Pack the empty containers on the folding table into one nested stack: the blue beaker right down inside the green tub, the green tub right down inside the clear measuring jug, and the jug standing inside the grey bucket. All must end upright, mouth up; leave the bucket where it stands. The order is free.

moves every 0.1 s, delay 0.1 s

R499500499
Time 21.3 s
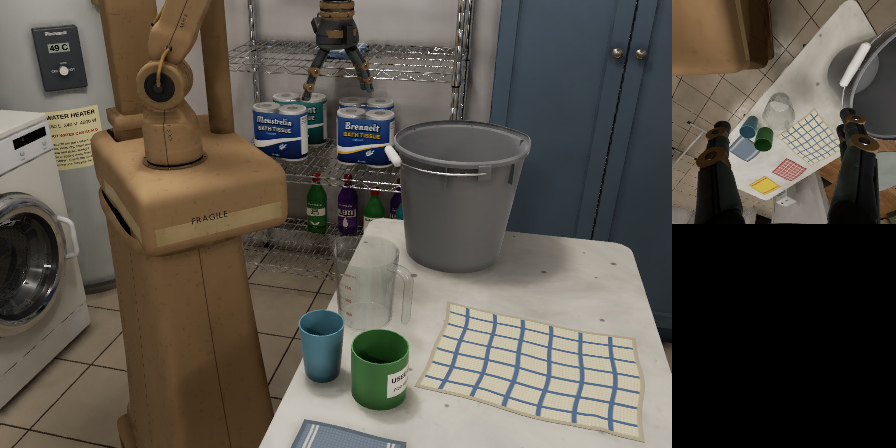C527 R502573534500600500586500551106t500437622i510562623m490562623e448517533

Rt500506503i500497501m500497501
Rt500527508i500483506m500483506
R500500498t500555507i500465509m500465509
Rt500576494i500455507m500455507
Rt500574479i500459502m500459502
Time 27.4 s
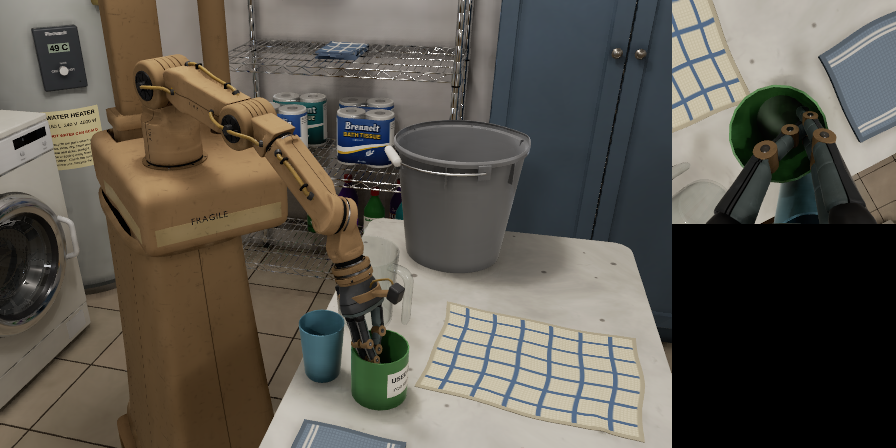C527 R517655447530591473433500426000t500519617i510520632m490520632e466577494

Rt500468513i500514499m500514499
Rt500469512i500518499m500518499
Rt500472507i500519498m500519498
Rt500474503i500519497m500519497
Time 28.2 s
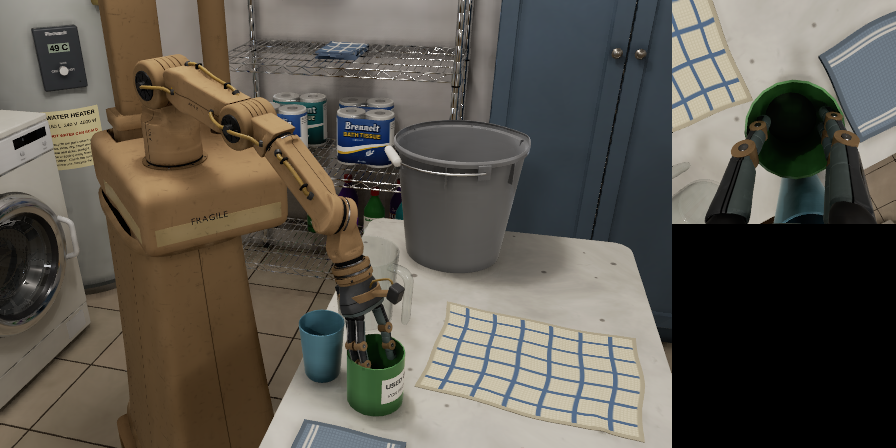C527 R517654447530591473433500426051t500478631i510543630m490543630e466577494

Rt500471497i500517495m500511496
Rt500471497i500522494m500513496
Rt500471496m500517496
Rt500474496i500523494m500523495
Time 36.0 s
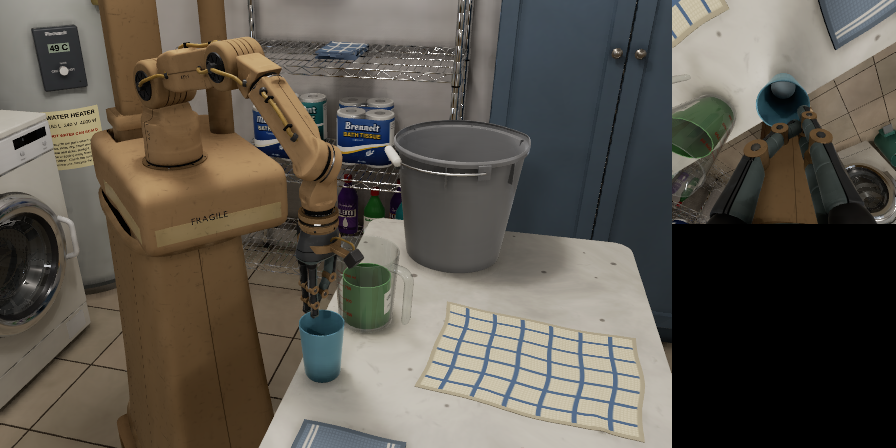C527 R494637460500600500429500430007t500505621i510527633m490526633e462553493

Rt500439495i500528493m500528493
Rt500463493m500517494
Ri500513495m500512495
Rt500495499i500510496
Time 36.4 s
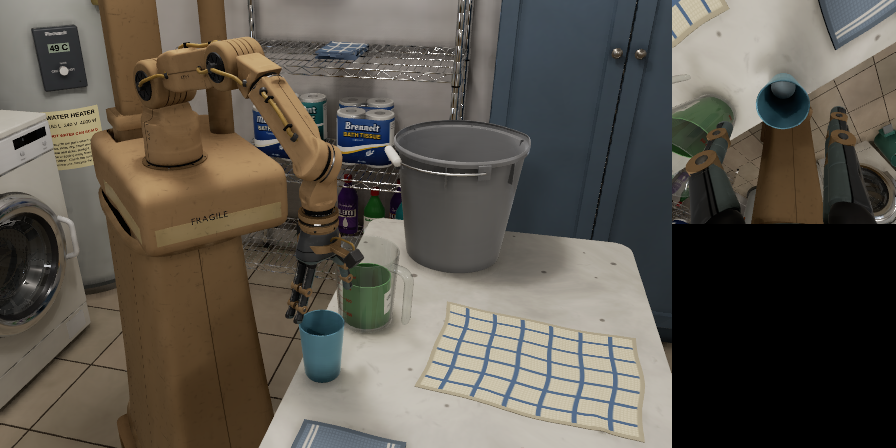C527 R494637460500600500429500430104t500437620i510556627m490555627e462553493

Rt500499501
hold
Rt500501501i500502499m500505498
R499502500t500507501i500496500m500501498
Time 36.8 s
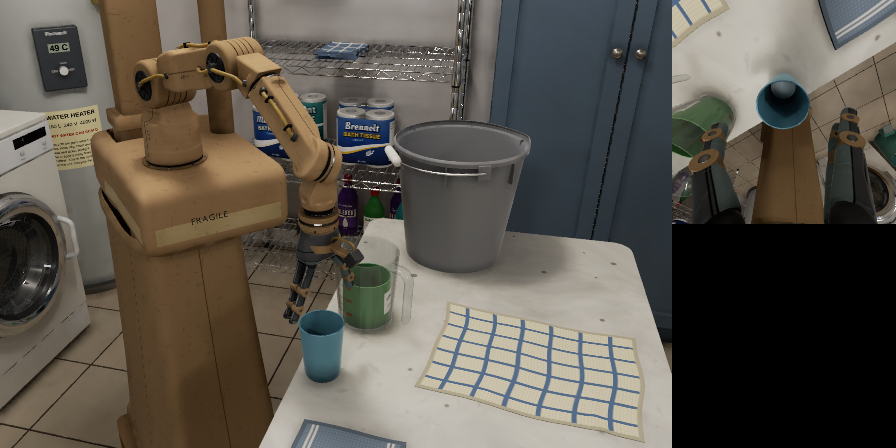C527 R494637460500600500429500430106t500435621i510564624m490559626e462553493

R499509499t500510501i500489500m500495498
R499516499t500509501i500495500m500498499
R499517499t500510503i500495501m500496500
R500515499t500501500i500502498m500503498
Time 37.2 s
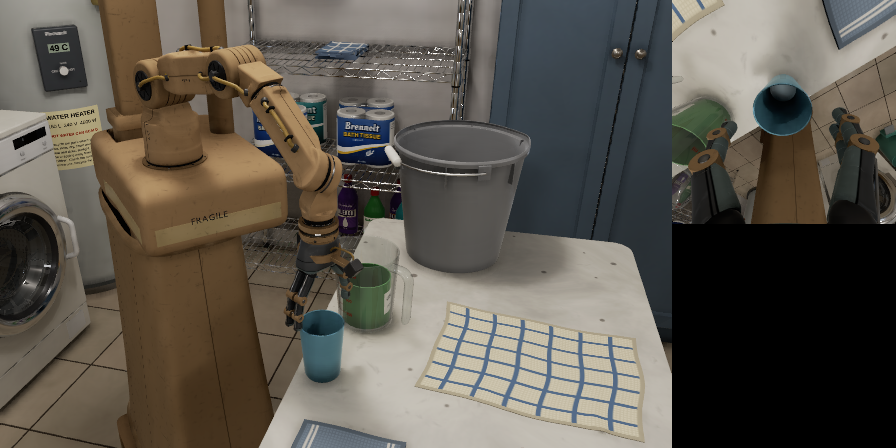C527 R494642460500600500429500430097t500445622i510556625m490556625e463556492

R500513500t500501499i500499498m500500498
R499511500t500500499m500500498
R499509499t500502499i500497499m500497499
R499507499i500496500m500496500
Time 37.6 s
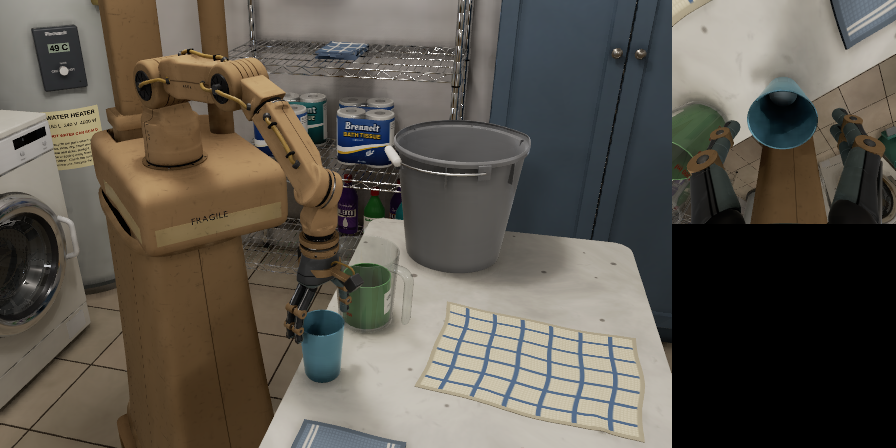C527 R494648460500600500429500430092t500447622i510554623m490555623e463561491

R499504500t500505501i500495501m500496501
Rt500517502i500486502m500486502
Rt500499500i500499500m500500499
Rt500505500i500494500m500494500
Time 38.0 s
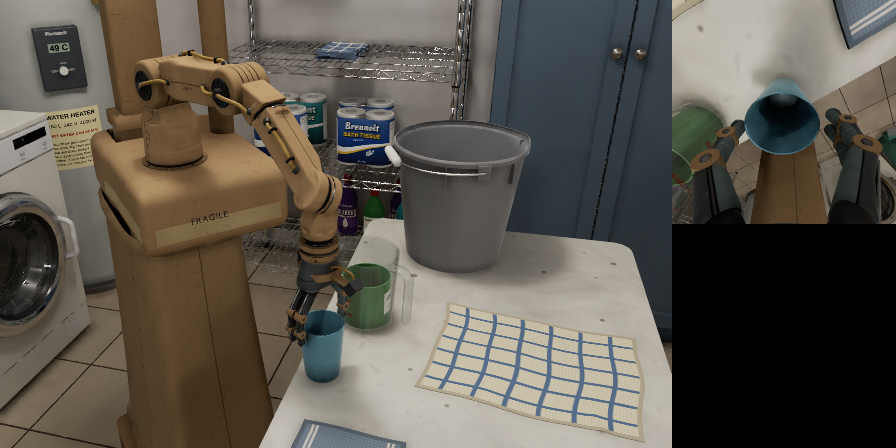C527 R494649460500600500429500430075t500457624i510546624m490547625e464562491

Rt500491499i500506499m500505499
Rt500498499i500499499m500498499
Rt500503499i500494499m500493499
Rt500512499i500490499m500489499
Rt500507500i500499500m500499500
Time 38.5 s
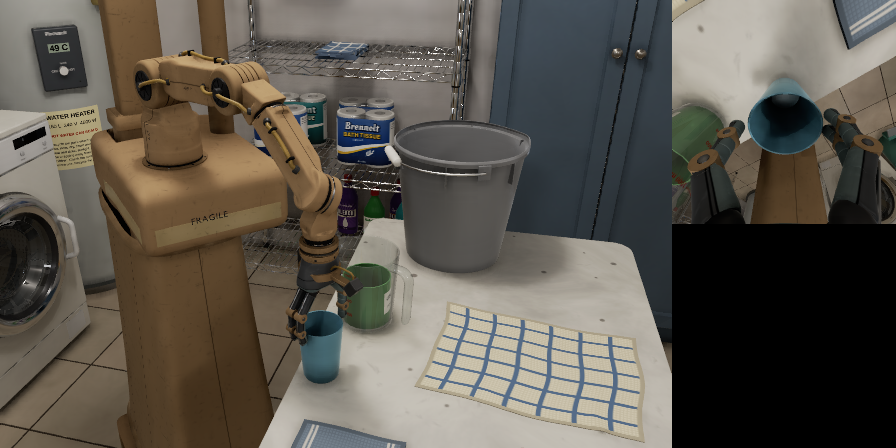C527 R494649460500600500429500430078t500453623i510545623m490545623e464562491

Rt500509500i500494500m500494500
Rt500520498i500484500m500484500
Rt500531494i500473497m500473497
Ri500475497
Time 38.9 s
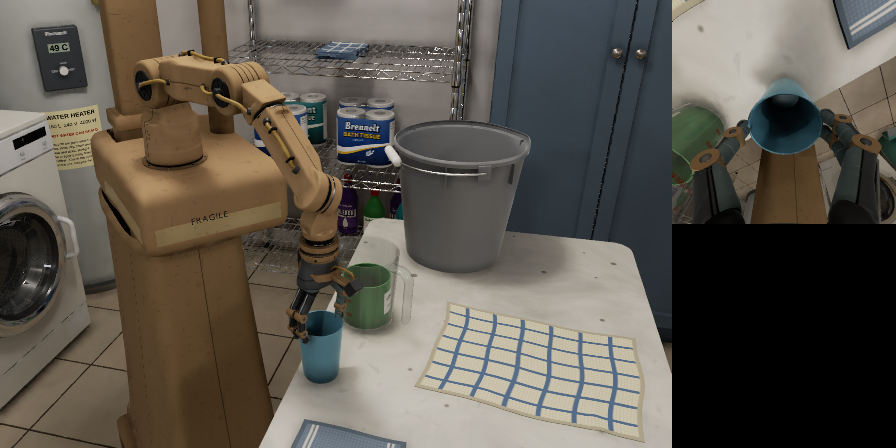C527 R494649460500600500429500430065t500460622i510540623m490540623e464562491

Rt500533492i500474496m500473496
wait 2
R500495500500497500500
R500488500499493501500
R500482501499488502500
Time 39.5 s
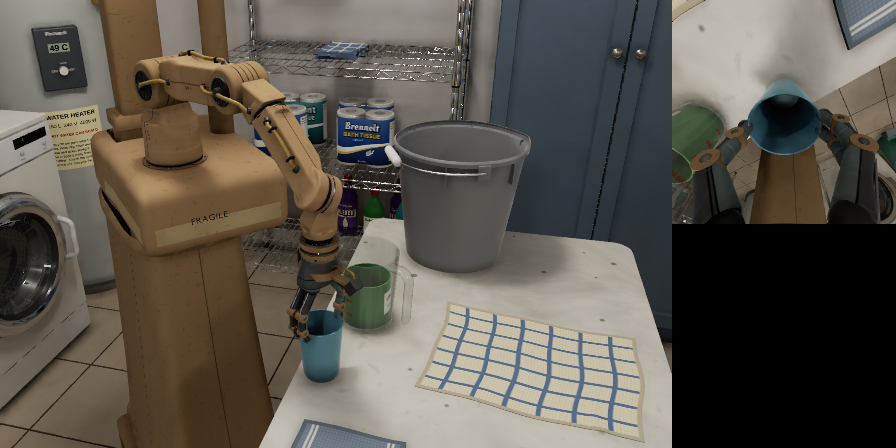C527 R495648460500600500430500429064t500461622i510539623m490539623e464561492

R500477502499484502500
R501474504498483502500
R502473505498482502500
R503473507499482503500
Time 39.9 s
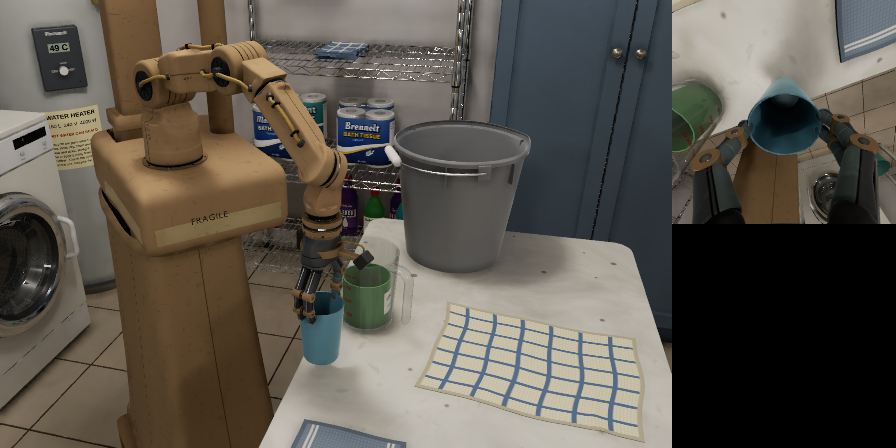C527 R495639461498600497447496415064t500461622i510539623m490539623e464553494

R503473508499482503500
R504474509499482502500
R505474511499482502500
R505475512499482503500
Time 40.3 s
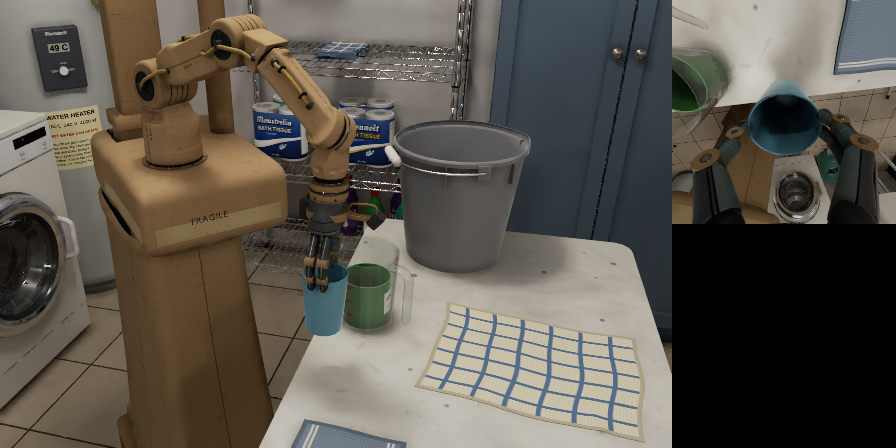C527 R497625465495600493477492403064t500461622i510539623m490539623e463542500

R505477513500482503500
R506478514500482502500
R507480515501482502500
R507482516501482501500
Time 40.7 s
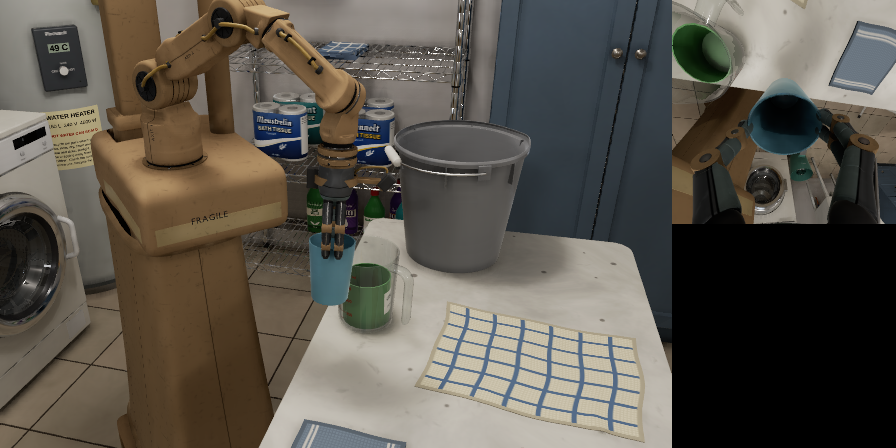C527 R500615472494599490506490401064t500461622i510539623m490539623e463537506

R508484518501482501500
R509487520502482501500
R510491521504482500500
R510495523504482500500
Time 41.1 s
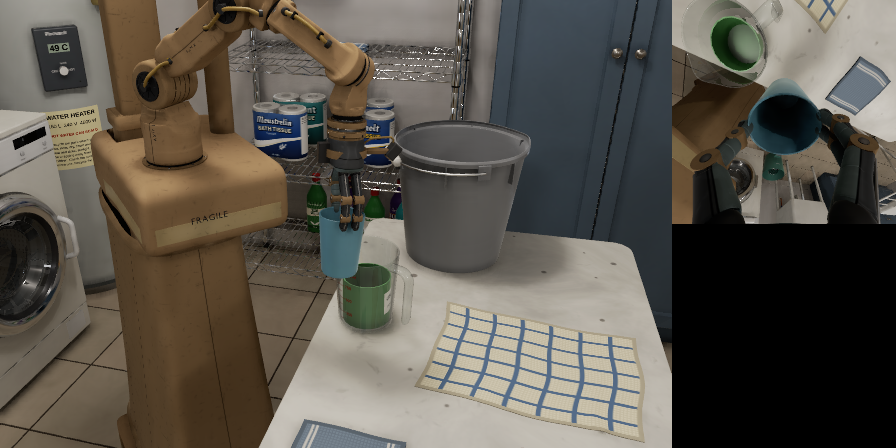C527 R505608481495599490534492406064t500461622i510539623m490539623e463533511

R511498524504482499500
R511499523505483499500
R511501522505484499500
R509502520504485499500
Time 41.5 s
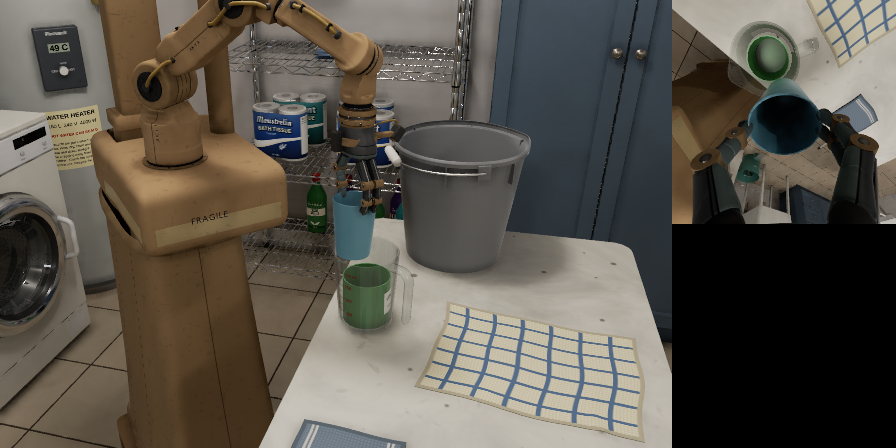C527 R510607491498600496558498419064t500461622i510539623m490539623e465533515

R507502517503488499500
R505502513503491499500
R504501509502494499500
R502500503501497499500
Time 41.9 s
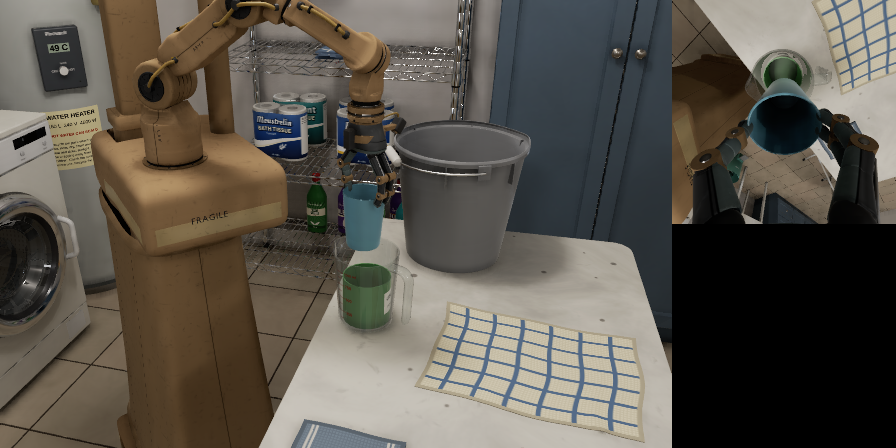C527 R513608498499600499570500429064t500461622i510539623m490539623e466533516

R500500500
hold
hold
R499508500
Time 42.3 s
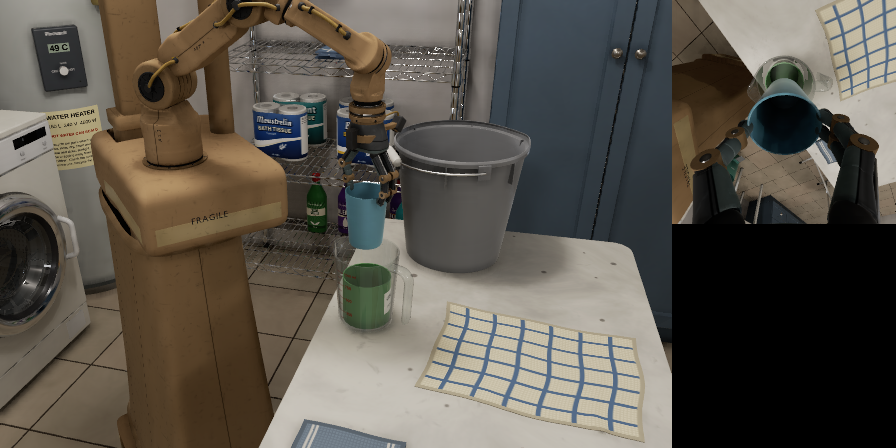C527 R514608500500600500572500431064t500461622i510539623m490539623e466533517

R500518500
R500528500
R500535499
R499536499
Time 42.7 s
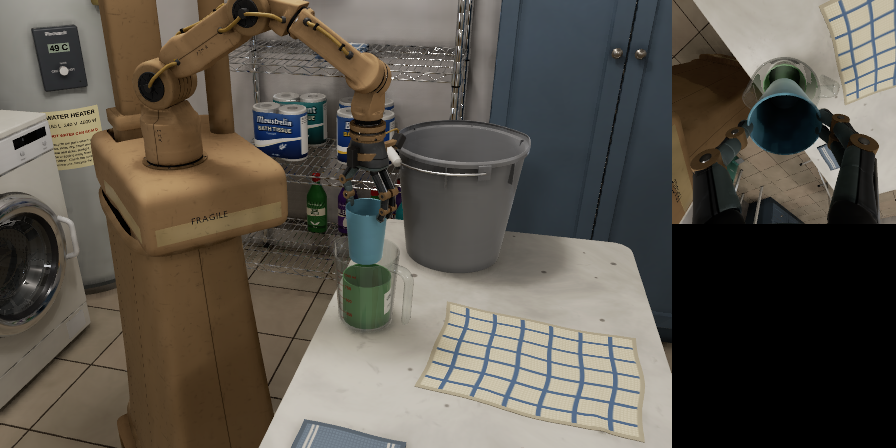C527 R514618500500600500572500431064t500461622i510539623m490539623e468536516

R499534499
R499531500
R499528500
R499524499
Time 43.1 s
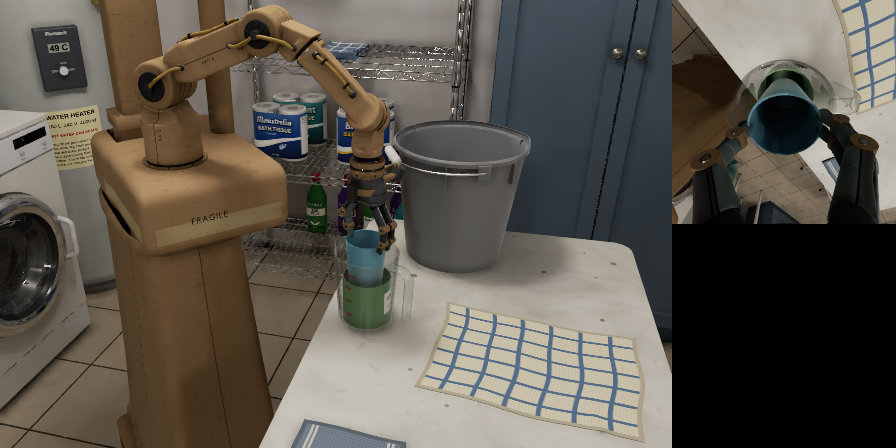C527 R514634500500600500572500431064t500461622i510539623m490539623e473544514

R499521499
R500518499
R500514500
R499511500
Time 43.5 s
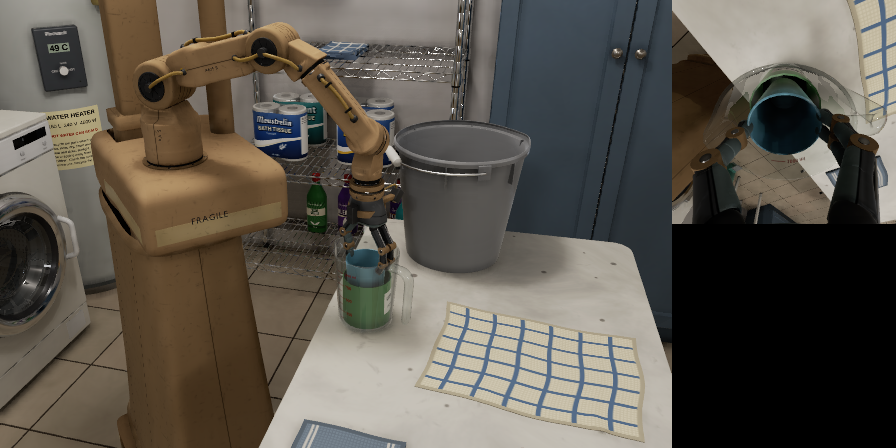C527 R514643500500600500572500431064t500461622i510539623m490539623e475551513

R499508499
hold
hold
R499500499
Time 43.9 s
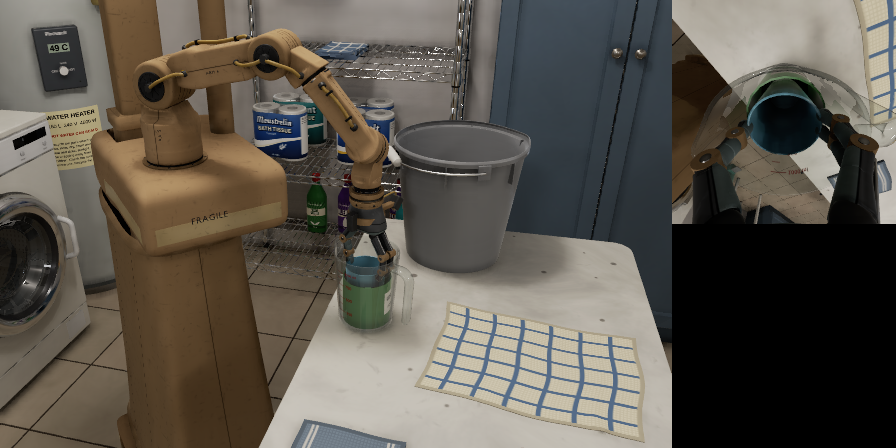C527 R514646500500600500572500431064t500461622i510539623m490539623e476554513

hold
Rt500525496i500480498m500480498
Rt500509500i500493500m500493500
Rt500499500i500501500m500501500
Rt500499500i500501500m500501500
Rt500499500i500502500m500502500
Rt500499500i500502500m500502500
Rt500498500i500503500m500503500
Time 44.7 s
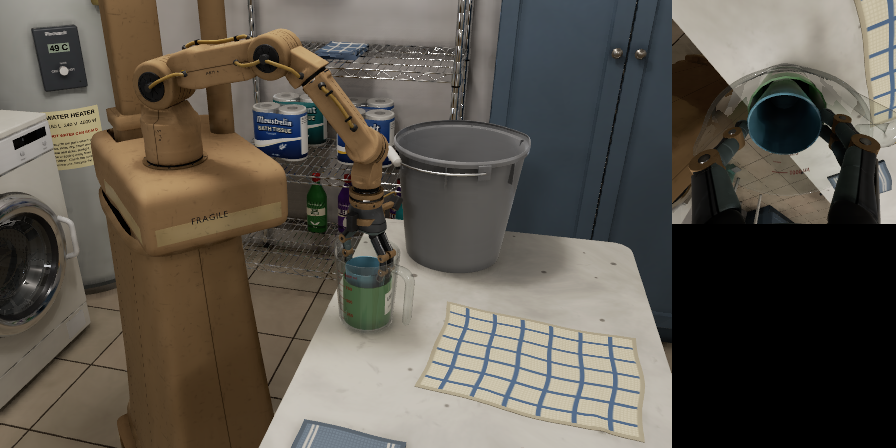C527 R514646500500600500572500431069t500458622i510541623m490542623e476554513

hold
hold
Ri500501500
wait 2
R500487500
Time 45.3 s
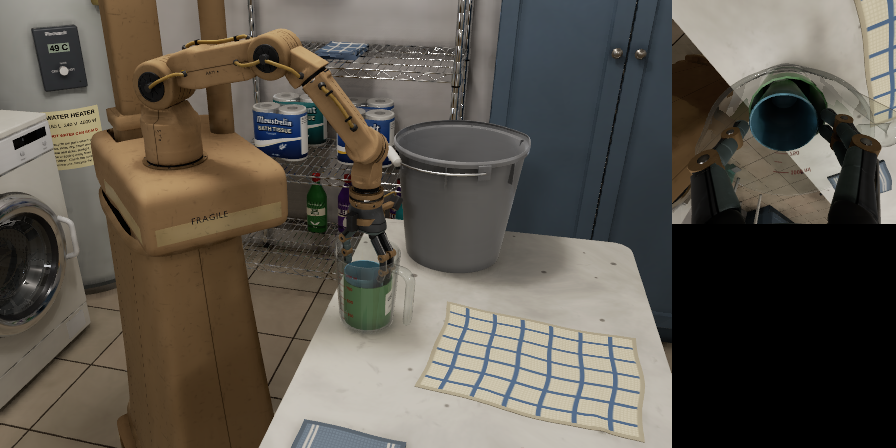C527 R514646500500600500572500431073t500456622i510543624m490543624e476554513

R500473499
R499468499501503499500i500499500m500499500
R498469498501507498500t500499500
R499479496501511496500
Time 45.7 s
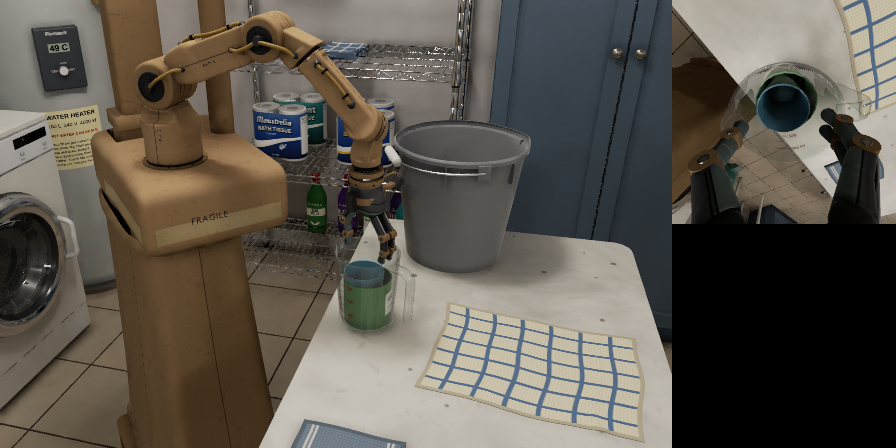C527 R514633500502600501569499427073t500456622i510543624m490543623e472544514

R500490492502515495500
R499495489503517495500
R499496487502518494500
R500497485502518494500t500501500
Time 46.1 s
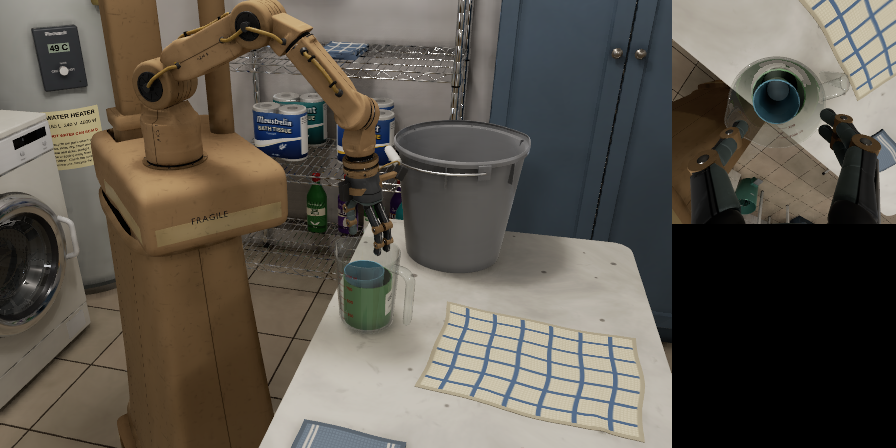C527 R514629495511599502548496412073t500455622i510543624m490543623e469540512

R500498485503517494500
R500499484503517494500
R500500485503516495500
R500500487503514496500
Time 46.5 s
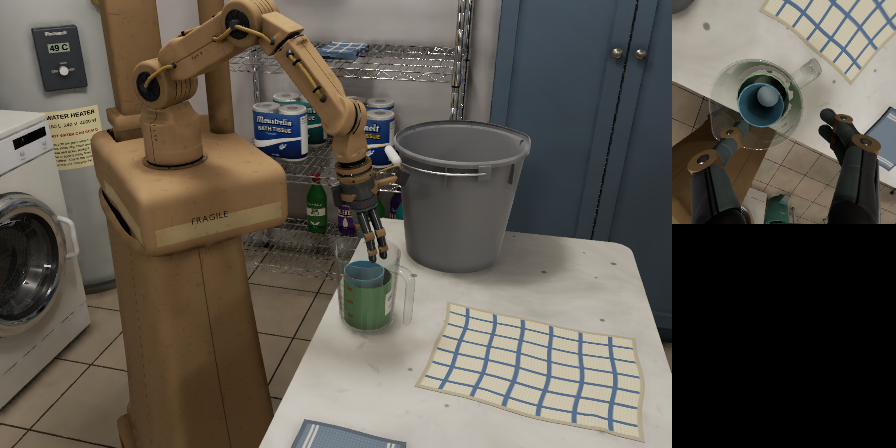C527 R515629489519598503526497403072t500456622i510543624m490543623e467540509

R500500489502512496500
R499500491501509497500
R499500493501506498500
R499500496501503498500
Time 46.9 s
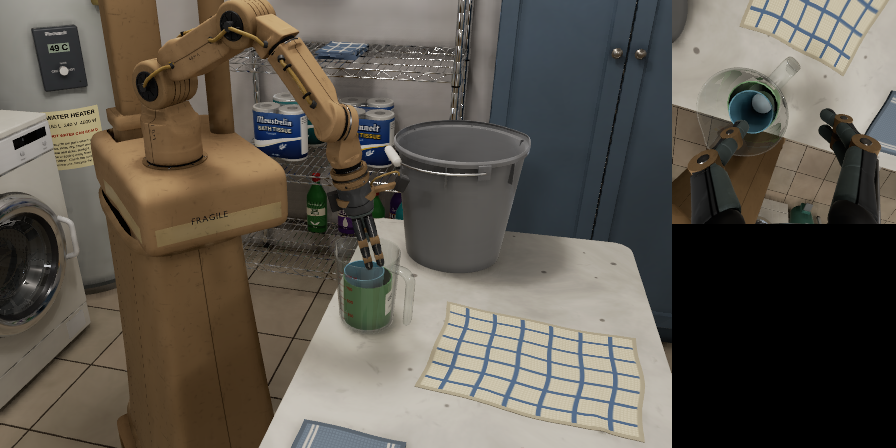C527 R515629485525597502508500400072t500456622i510543624m490543623e466540506

R499500499500501499500
hold
hold
R501506498t500503500i500498500m500498500
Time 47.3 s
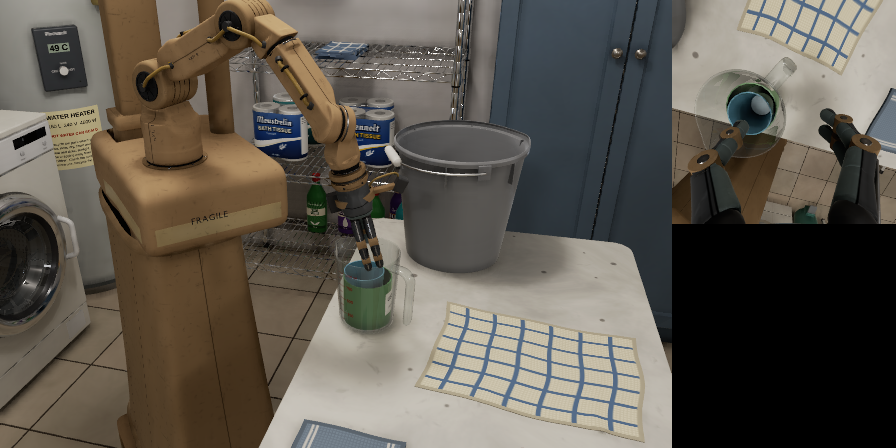C527 R515629485526597502507500400072t500456622i510543624m490543623e465540506

R501513497t500505500i500496500m500496500
R500515497m500496500
R500513498i500496500m500496500
R499511499t500502500i500496500m500496500
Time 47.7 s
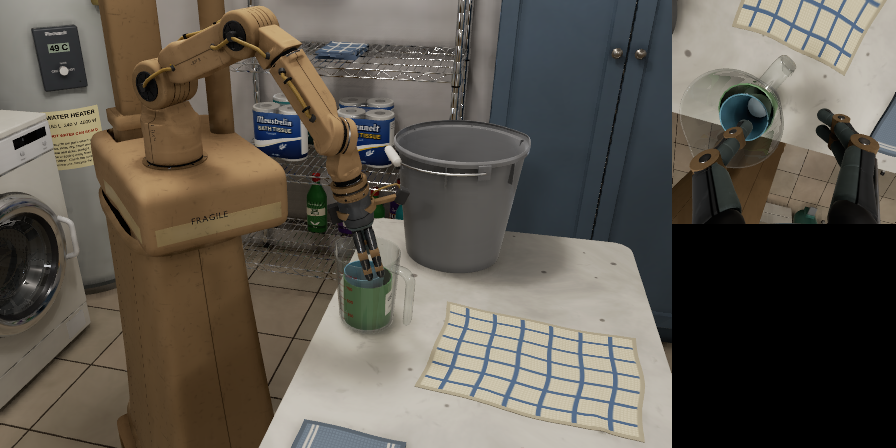C527 R515634484526597502508500400065t500460622i510540624m490540623e467543504

R499510500i500496500m500496500
R499508500t500502500i500496500m500495500
R499506500t500503500i500496500m500495500
R499503499i500495500m500495500
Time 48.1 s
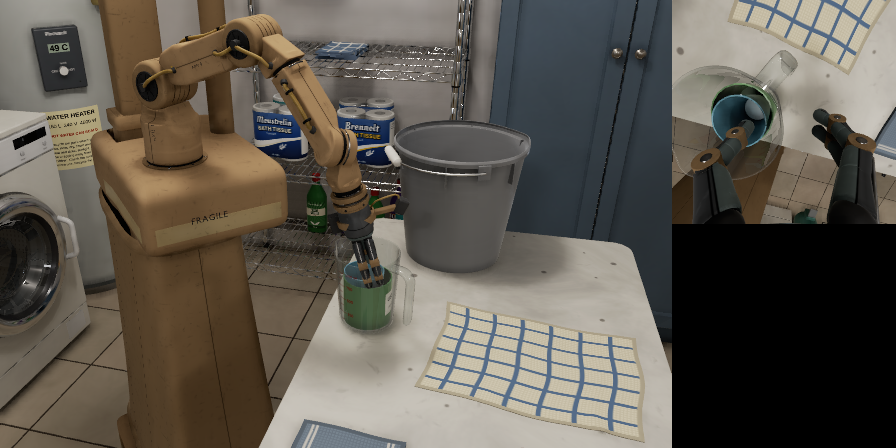C527 R515639484526597502508500400058t500462622i510535624m490534623e468547503

Rt500504500i500495500m500495500
Rt500505500i500495500m500495500
Rt500505500i500495500m500495500
Rt500505500i500495500m500495500
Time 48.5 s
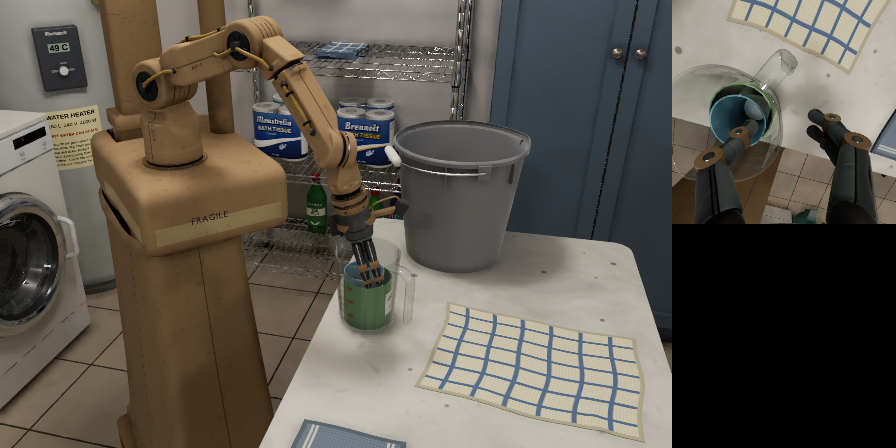C527 R515639484526597502508500400049t500467622i510530624m490530623e468547503

Rt500505500i500495500m500495500
Rt500505500i500494500m500494500
Rt500505500i500494500m500494500
Rt500505500i500494500m500494500
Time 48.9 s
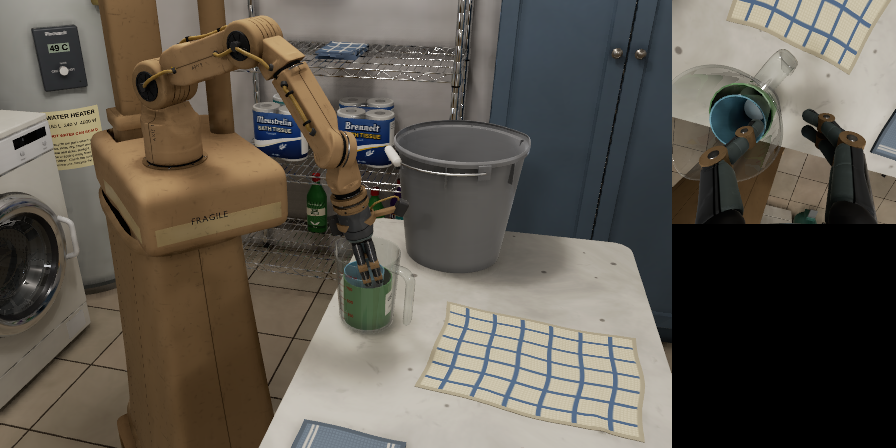C527 R515639484526597502508500400035t500473622i510523624m490523623e468547503

Rt500505500i500494500m500494500
Rt500505500i500494500m500494500
Rt500505500i500494500m500494500
Rt500505500i500494500m500494500
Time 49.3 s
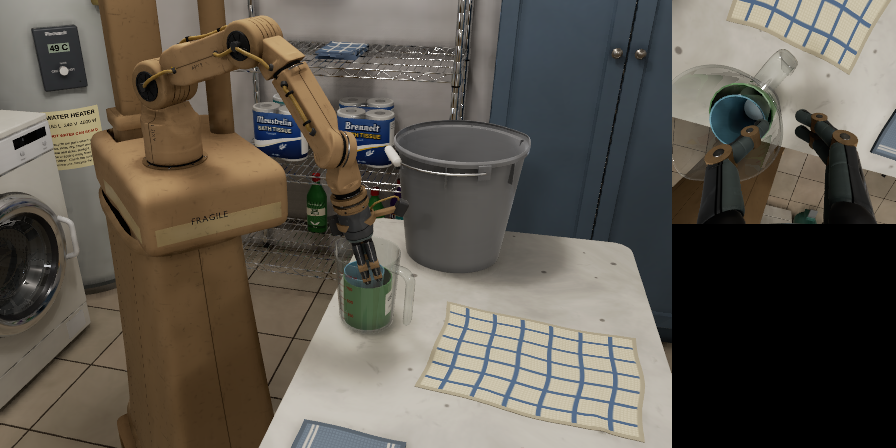C527 R515639484526597502508500400024t500478622i510517624m490517624e468547503

Rt500505500i500494500m500494500
Rt500505500i500494500m500494500
Rt500505500i500494499m500494499
Rt500505500i500494499m500494499
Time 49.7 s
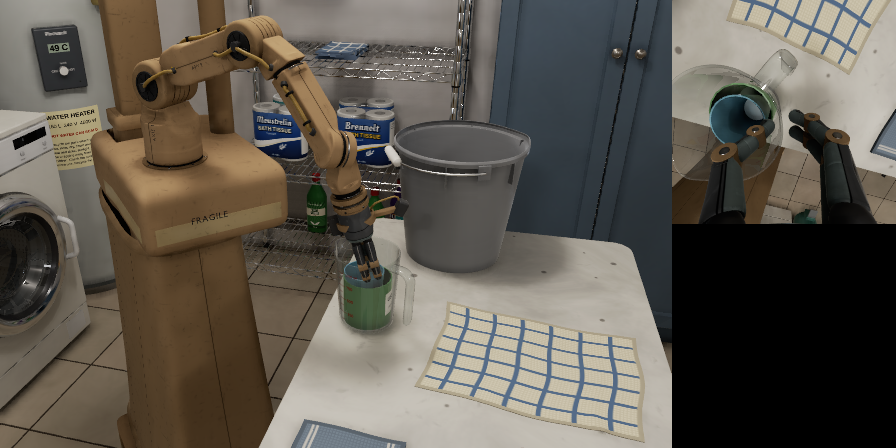C527 R515639484526597502508500400010t500485622i510510624m490509623e468547503

Rt500505500i500494500m500494500
Rt500505500i500495500m500495500
Rt500505500i500496500
Rt500501500i500499500m500499500
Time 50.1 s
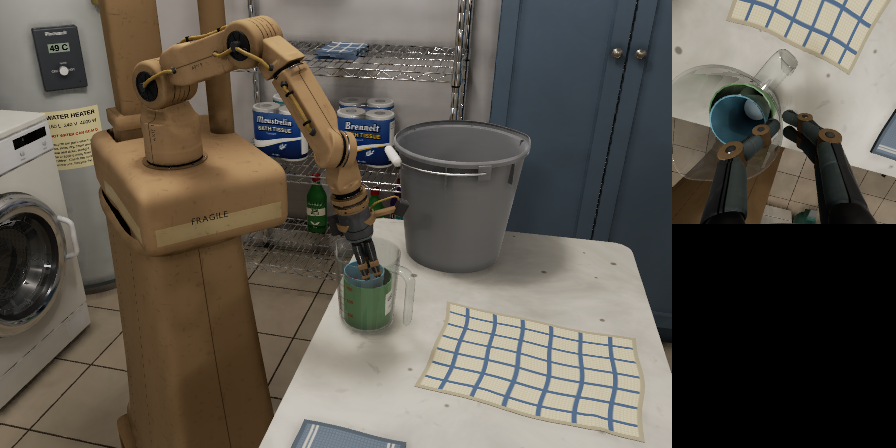C527 R515639484526597502508500400000t500490623i510504623m490504623e468547503

Rt500508496i500494497m500494497
Rt500518489i500486492m500486492
Rt500527482i500479487m500479487
Rt500525483
hold
Rt500524484
R500498500i500480487
R500491500503501500500
